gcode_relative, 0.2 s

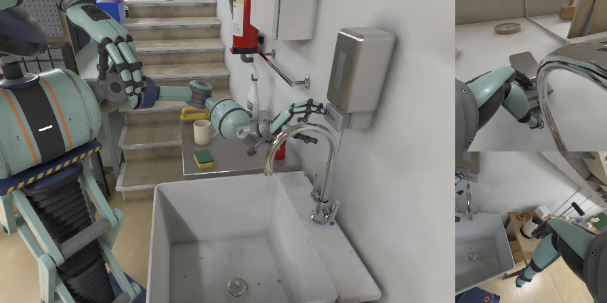R 374 58 838, 0 0 -100, 100 0 0, 96, tips 15 -12 123, 21 106 124, 4 106 125, -13 107 122. L 629 485 644, 95 28 -11, -11 -3 -99, 79, tips 14 1 124, 24 -94 126, 9 -91 124, -10 -40 66. Camera 874 -282 1025, -50 69 -52, 81 59 0

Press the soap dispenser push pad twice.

T1 G91 G1 X1.4 Y0.0 Z-0.2
T2 G91 G1 X-14.9 Y-16.2 Z-0.9 A0.0 B0.0 C0.0 S80.7
T2 M100 (middle) -1.0 -0.8 1.2
